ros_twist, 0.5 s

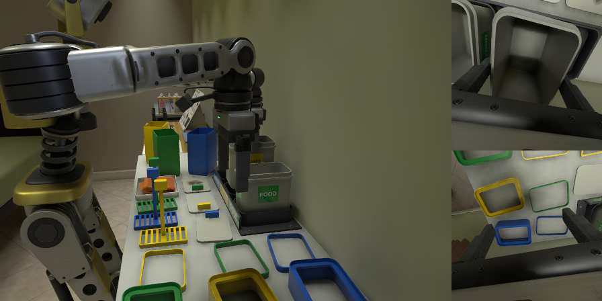R 355 -415 252, 0 0 -100, 0 100 0, 110. L 538 -3 192, 0 0 -100, 9 100 0, 105. Base. Camera 195 -959 457, 25 93 -27, 96 -26 0

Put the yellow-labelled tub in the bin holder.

right_twist: {linear: {x: 0.000, y: 0.000, z: 0.000}, angular: {x: 0.00, y: 0.00, z: 0.00}}
right_gripper: {position: 0.110}
left_twist: {linear: {x: -0.002, y: -0.013, z: -0.002}, angular: {x: 0.00, y: 0.00, z: 0.06}}
left_gripper: {position: 0.095}
cmd_vel: {linear: {x: 0.000, y: 0.000}, angular: {z: 0.000}}
